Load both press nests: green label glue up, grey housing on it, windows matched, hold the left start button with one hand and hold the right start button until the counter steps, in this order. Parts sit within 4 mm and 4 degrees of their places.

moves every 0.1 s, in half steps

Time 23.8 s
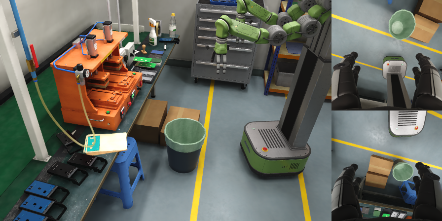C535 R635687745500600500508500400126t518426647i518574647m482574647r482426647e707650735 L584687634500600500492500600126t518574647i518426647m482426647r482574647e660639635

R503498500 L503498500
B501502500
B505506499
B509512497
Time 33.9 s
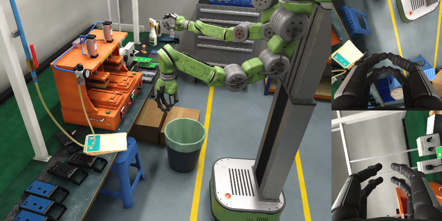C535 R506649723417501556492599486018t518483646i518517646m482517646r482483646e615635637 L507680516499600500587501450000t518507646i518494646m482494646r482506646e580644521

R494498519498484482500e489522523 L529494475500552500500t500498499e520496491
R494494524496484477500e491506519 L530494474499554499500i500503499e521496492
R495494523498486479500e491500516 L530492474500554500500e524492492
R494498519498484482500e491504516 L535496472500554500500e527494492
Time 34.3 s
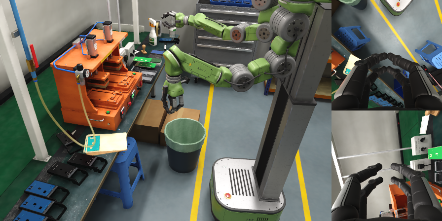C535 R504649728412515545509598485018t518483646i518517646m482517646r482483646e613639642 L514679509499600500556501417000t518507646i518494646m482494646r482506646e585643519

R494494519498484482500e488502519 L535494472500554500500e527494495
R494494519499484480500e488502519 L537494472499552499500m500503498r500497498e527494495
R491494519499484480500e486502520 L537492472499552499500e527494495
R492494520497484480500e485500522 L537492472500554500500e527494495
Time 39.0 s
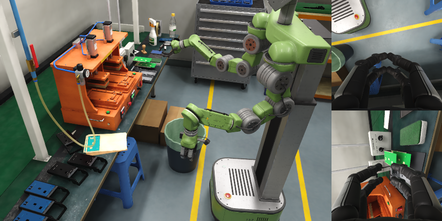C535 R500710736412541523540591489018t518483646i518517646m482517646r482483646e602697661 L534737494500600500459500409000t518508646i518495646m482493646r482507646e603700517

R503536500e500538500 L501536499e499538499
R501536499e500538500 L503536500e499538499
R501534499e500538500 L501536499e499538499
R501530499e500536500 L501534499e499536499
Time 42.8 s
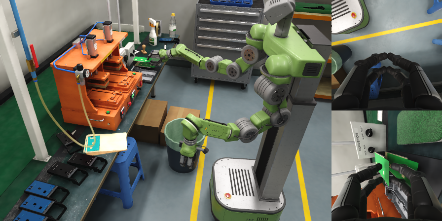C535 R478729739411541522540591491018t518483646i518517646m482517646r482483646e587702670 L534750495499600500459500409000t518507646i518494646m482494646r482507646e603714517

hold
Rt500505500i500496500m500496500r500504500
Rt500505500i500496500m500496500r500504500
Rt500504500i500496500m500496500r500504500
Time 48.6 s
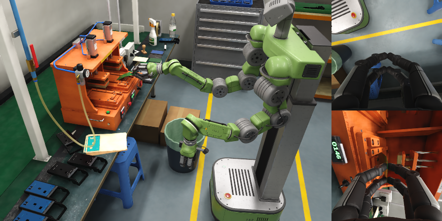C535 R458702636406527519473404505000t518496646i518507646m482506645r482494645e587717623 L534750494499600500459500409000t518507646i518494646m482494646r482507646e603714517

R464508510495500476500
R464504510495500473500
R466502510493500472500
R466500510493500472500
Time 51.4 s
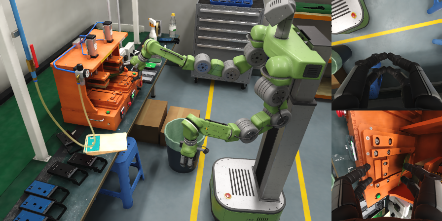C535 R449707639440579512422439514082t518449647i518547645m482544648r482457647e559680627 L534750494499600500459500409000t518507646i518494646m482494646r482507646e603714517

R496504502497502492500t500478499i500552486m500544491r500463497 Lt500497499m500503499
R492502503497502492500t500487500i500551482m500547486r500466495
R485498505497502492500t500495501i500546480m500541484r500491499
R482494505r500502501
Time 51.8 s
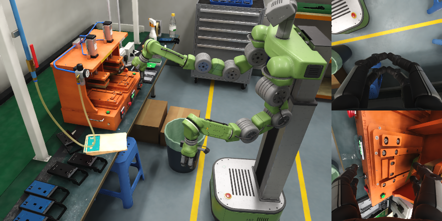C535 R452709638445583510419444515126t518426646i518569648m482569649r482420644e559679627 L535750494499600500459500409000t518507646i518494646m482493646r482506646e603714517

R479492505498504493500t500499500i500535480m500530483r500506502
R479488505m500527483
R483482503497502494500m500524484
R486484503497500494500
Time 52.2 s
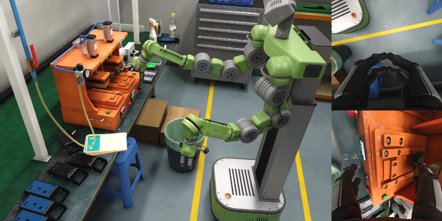C535 R452711638447584511417446515126t518425646i518577646m482576647r482426646e559679627 L534750494499600500459500409000t518507646i518494646m482493646r482506646e603714517

R486484503498500493500i500526483r500500501
R484484502497502492500i500523484m500522486
R484484502i500521485
R486486503496500493500i500519486m500520487
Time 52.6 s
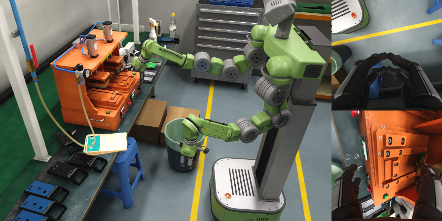C535 R452711638449585511416448516126t518425646i518580644m482578645r482426647e558678627 L534750494499600500459500409000t518507646i518494646m482493646r482506646e603714517

R486488503497500492500i500519487m500519488
R487488502i500518489m500518489
R487490502497500492500m500517489
R489492503497500492500i500516490m500516490
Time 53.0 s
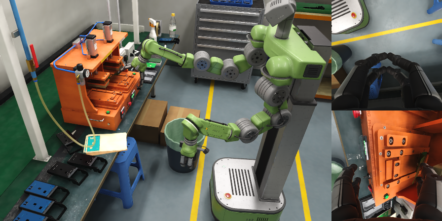C535 R453711638451586510415450516126t518425646i518581644m482579645r482426647e558676627 L534750494499600500459500409000t518507646i518494646m482493646r482506646e603714517

R490494502i500514491m500514491 Lm500504498
R490496502498500493500i500512493m500514492
R492496503498500490500i500511494m500512493 Lt500498499
R493498502i500509495 Lm500504499
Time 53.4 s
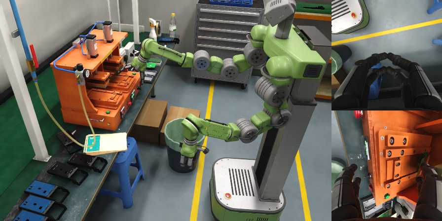C535 R453711638453588509414452517126t518425646i518583643m482580644r482426647e557675627 L534750494499600500459500409000t518507646i518494646m482493646r482506646e603714517

R493498502497500492500i500506496m500510495
R494500500497500492500i500504497m500509495
R496502502i500503498m500507496
R497504500500500492500i500502499m500505497
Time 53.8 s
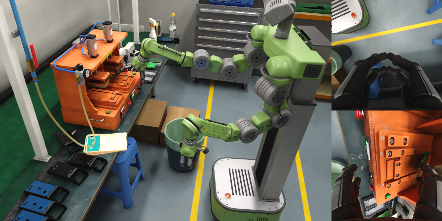C535 R454711637454588509413453517126t518425646i518582643m482581644r482426647e557674627 L534750494499600500459500409000t518507646i518494646m482494646r482506646e603714517

R500504500498500490500i500501500m500504498
R500506500i500499500m500502498
R504502501498498493500i500496502m500499500
R511498500i500495502m500496502
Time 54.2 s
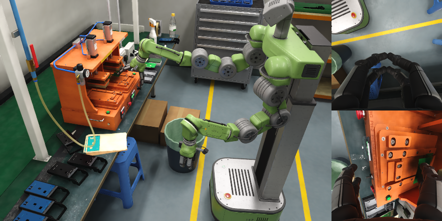C535 R453713637458590508411457517126t518425646i518581643m482582642r482426647e556672627 L533751494500600500459500409000t518507646i518494646m482494646r482506646e603714517

R513498498500500497500i500495502m500493504
R510500498500500497500i500495502m500493504
R506502500500500497500i500496502e494502500 Le497498500
R506502500498500496500i500497501m500497501e494506500 Le497496500
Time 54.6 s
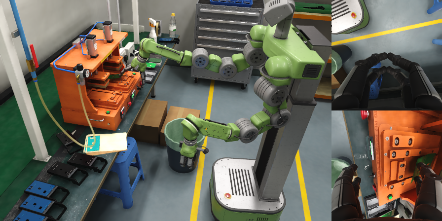C535 R455713637459591508411459517126t518426646i518576645m482576646r482426647e556672627 L534750494499600500459500409000t518507646i518494646m482494646r482506646e603714517

R508502500i500497501e494506500 Le497496500
R508500500i500498501e497508500 Le497496500
R508500500e496508499 Le497496500
R506498500500500497500e494502500 Le497496500
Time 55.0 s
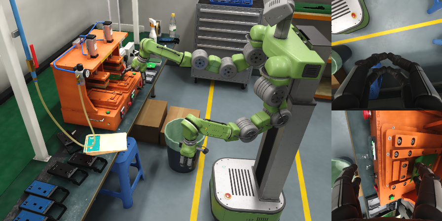C535 R456714637461592508410460518126t518426646i518573647m482574647r482426647e556674627 L534750494500600500459500409000t518507646i518494646m482494646r482506646e604713517

Re494498500
R501498499500500500500i500501500
R503500500
Lm500503498
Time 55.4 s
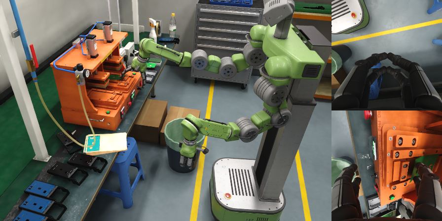C535 R456714637462592508409461517126t518426646i518574647m482574647r482426647e555674627 L534750494500600500459500409000t518507646i518494646m482494646r482506646e604713517

hold
hold
R504500501 Lt500497499
R503502503
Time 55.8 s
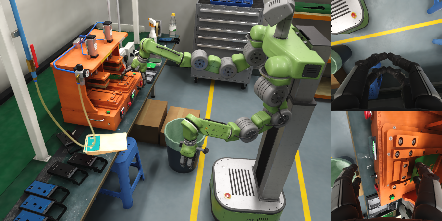C535 R456714637462592508409461517126t518426646i518574647m482574647r482426647e555674627 L534750494499600500459500409000t518507646i518494646m482493646r482506646e604713517

R504506504
R504508504499502501500
R503512503i500501499
R503514503
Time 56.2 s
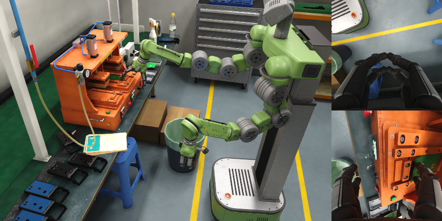C535 R456716637462592507410461518126t518426646i518574647m482574647r482426647e556676628 L534750494499600500459500409000t518507646i518494646m482493646r482506646e604713517

R504514501
R503510500
R503508500
R503506500 Lm500504499
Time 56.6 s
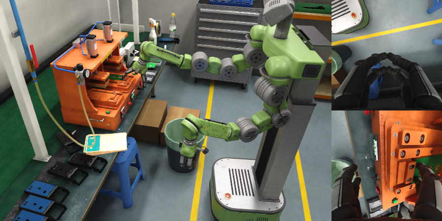C535 R457719638462592507410461518126t518426646i518575646m482574646r482426647e556678628 L534750494499600500459500409000t518507646i518494646m482493646r482506646e604713517

hold
Ri500499501
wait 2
R503498500
Rm500499501
R506496500
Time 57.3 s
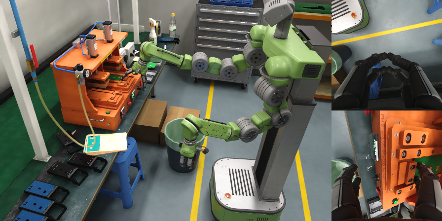C535 R457719638461592508410461518126t518426646i518574647m482574646r482426647e556678628 L534750494500600500459500409000t518507646i518494646m482493646r482506646e604713517

R510494498
R513494498
R513496498
R511496500i500499500m500495502
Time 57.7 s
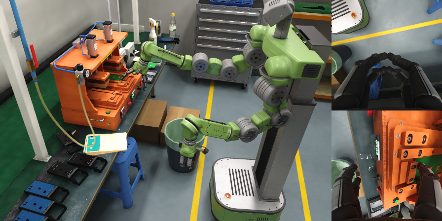C535 R458719637462592507410461518126t518426646i518576646m482579645r482426647e557679628 L534750494500600500459500409000t518507646i518494646m482493646r482506646e604713517

R511494500m500492503
R511494500i500496501m500491503
R508492500m500489504 Lt500498498
R511484500i500495502m500488505
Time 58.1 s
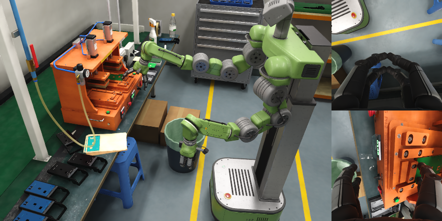C535 R459718637462592507410461518126t518425646i518576645m482580644r482426647e558679627 L534750494500600500459500409000t518507646i518494646m482493646r482506646e604713517

R514478500i500495502m500487505
R516474501m500485505 Lt500498499
R518470501i500499500m500484505
R518470501i500501500m500482506
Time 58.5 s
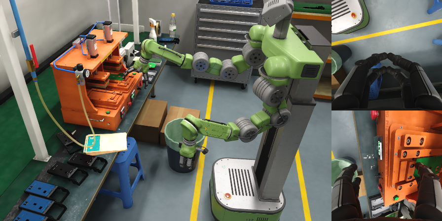C535 R460715636463593506409463517126t518425646i518572647m482581644r482426647e558677627 L533751494500600500459500409000t518508645i518495646m482493646r482506646e604713517

R518470501m500481506
Ri500502500m500480507
Rm500499501
Rm500508498 Lt500497499
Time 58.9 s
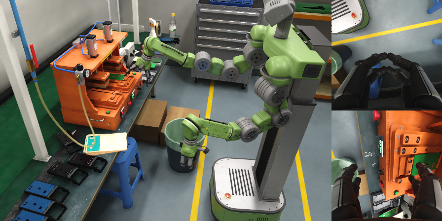C535 R463711636462592507410461518126t518426646i518574647m482564650r482426647e560677627 L535750494499600500459500409000t518508645i518495646m482493646r482506646e604713517

Rm500510497
hold
hold
hold
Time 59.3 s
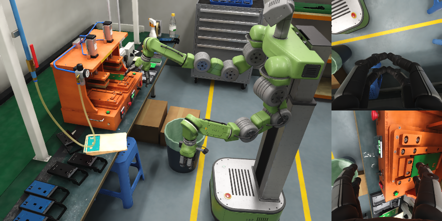C535 R462712636462592507410461518126t518426646i518574647m482573647r482426647e559677627 L534750494500600500459500409000t518507646i518495646m482493646r482506646e604713517

R504494498
hold
hold
R501500501
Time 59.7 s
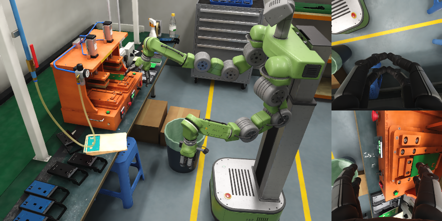C535 R462711636462592507410461518126t518426646i518574647m482574647r482426647e559677627 L534750494499600500459500409000t518507646i518495646m482493646r482506646e604713517

hold
R501498501
R497500503
R492504503 Lm500503498
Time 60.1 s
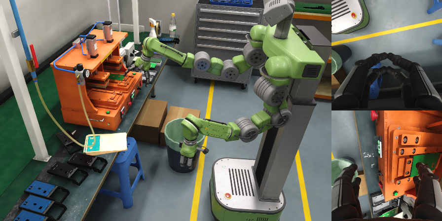C535 R461711636462592507410461518126t518426646i518574647m482574647r482426647e559677627 L534750494499600500459500409000t518507646i518495646m482493646r482506646e604713517

R485506505
R480508506
R479508508
R480512506501498501500
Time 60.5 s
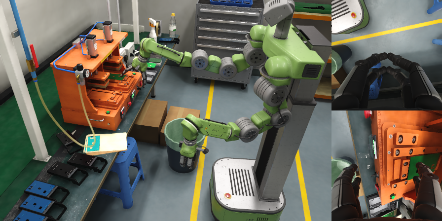C535 R456714638462592507410461518126t518426646i518574647m482574647r482426647e556674628 L534750494499600500459500409000t518507646i518495646m482493645r482506646e604713517

R486512506
R493512502
R499510499
R501510499
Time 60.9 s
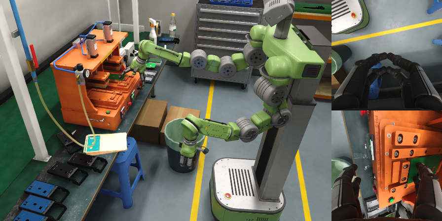C535 R454716638462592508410461517126t518426646i518574647m482574647r482426647e554674628 L534750494499600500459500409000t518507646i518495646m482493645r482506646e604713517

R503510500
R503510500
R503508500
R503504500
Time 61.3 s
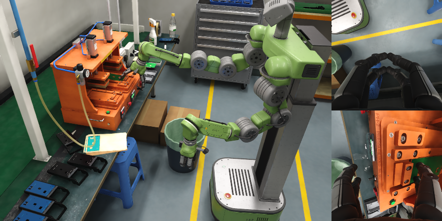C535 R454719638461592508410461518126t518426646i518575647m482574647r482426647e554676628 L534750494500600500459500409000t518507646i518495646m482493645r482506646e604713517

R503502500
R503502500 Lm500504499
Ri500499500
hold
Ri500498500m500499500
Ri500498500
Ri500498500
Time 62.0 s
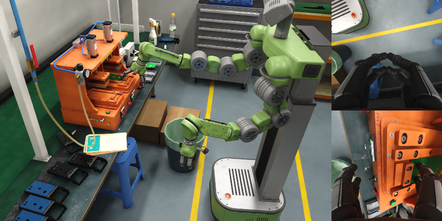C535 R454719638461592508410460518126t518425646i518574646m482575646r482426647e555676628 L534750494499600500459500409000t518507646i518495646m482493646r482506646e604713517

hold
R506500500
R507500498
hold
R507498498i500498501m500497501
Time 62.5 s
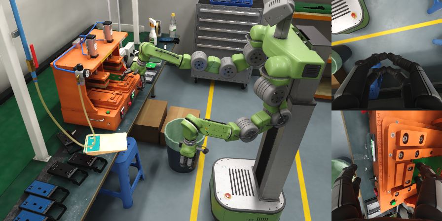C535 R455720638461592508410460518126t518425646i518575646m482576646r482426647e555677628 L534750494500600500459500409000t518507646i518495646m482493646r482506646e604713517

Rm500496502
Ri500497502m500495502
R506498500i500496502
Rm500494502
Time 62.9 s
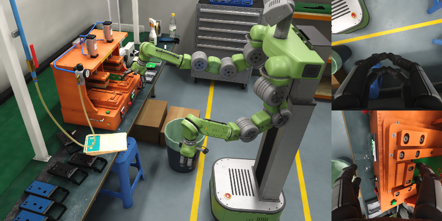C535 R455719638461592508410460518126t518425646i518575646m482576646r482426647e555677628 L534750494500600500459500409000t518507646i518495646m482493646r482506646e604713517

hold
Ri500496502
Rm500494502
R503500500
hold
R503502500m500495502
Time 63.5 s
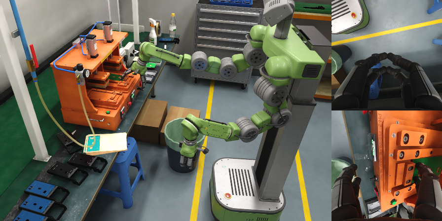C535 R455719638461592508410460517126t518425646i518574647m482574646r482426647e555677628 L534750494499600500459500409000t518507646i518495646m482493646r482506646e604713517

R504504498
hold
R503504497
R503504497i500496501
R504504496
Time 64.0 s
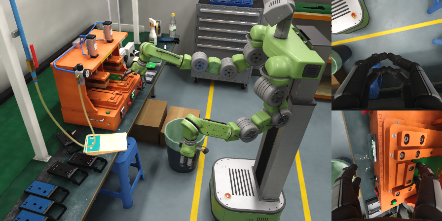C535 R455719637460592508410460518126t518425646i518574647m482575646r482426647e556678628 L534750494499600500459500409000t518507646i518495646m482493646r482506646e604713517

R503504494
Rm500494503
hold
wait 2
R504504496m500493502
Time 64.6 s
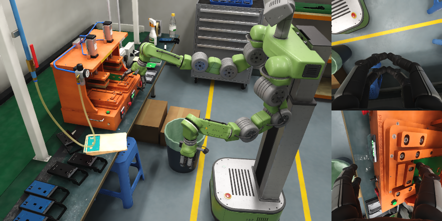C535 R455719637460591508410459518126t518425646i518574646m482575647r482426647e556678627 L534750494499600500459500409000t518507646i518494646m482493646r482506646e604713517

R506504497
R506504497i500496502
R508502497i500495502
R508502497m500492503
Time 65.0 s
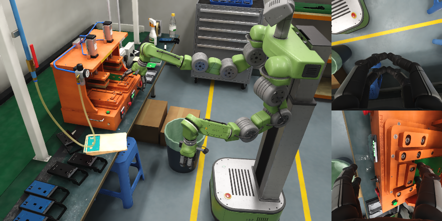C535 R456720637461592508410460518126t518425646i518575646m482576646r482426647e556678627 L534750494500600500459500409000t518507646i518495646m482493646r482506646e604713517

R508502497m500490503
R510502498i500494502m500491503
Ri500494502
R506502500
hold
Ri500493503m500491504
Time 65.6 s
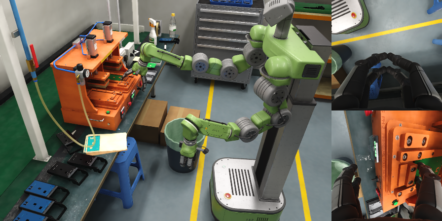C535 R456720637460592508410460518126t518425646i518575646m482575646r482426647e557679627 L534750494499600500459500409000t518507646i518495646m482493646r482506646e604713517

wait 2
Rm500491503
R504502501
Rm500490503
R504500501
R501500501
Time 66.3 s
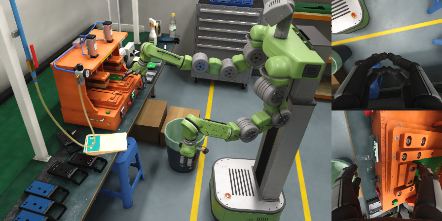C535 R456719637460592508410460518126t518425646i518574647m482574647r482426647e557679627 L534750494500600500459500409000t518507646i518495646m482493646r482506646e604713517

Ri500494502
R504500501m500493502
hold
R504500501i500496501
Rm500494502
R506498500i500497501m500495502 Lr500497498
R507498501
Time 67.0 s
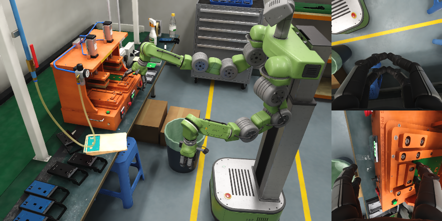C535 R456719637461592508410460517126t518426646i518572647m482572647r482426647e556678627 L534750494500600500459500409000t518507646i518494646m482493646r482506646e604713517

R508496500
R511496500i500497501m500496502
R513494498i500497501m500495502 Lr500497499
R516494498m500494501
